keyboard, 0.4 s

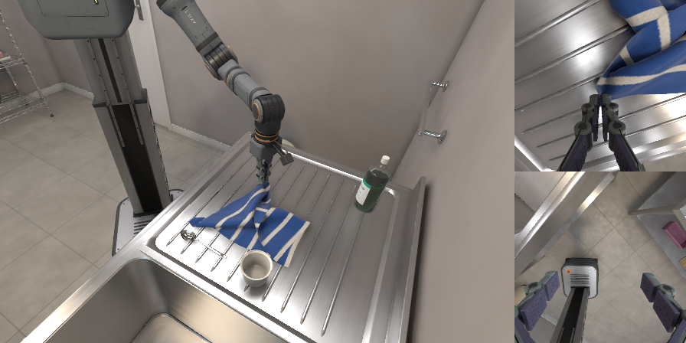R -540 355 279, 0 100 0, -96 0 -28, 106. L 45 561 603, 0 100 0, -79 0 -62, 2. Camera 601, 3 67 75, 100 -5 0

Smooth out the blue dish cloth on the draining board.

L> d2 f12 w8 e3 z7
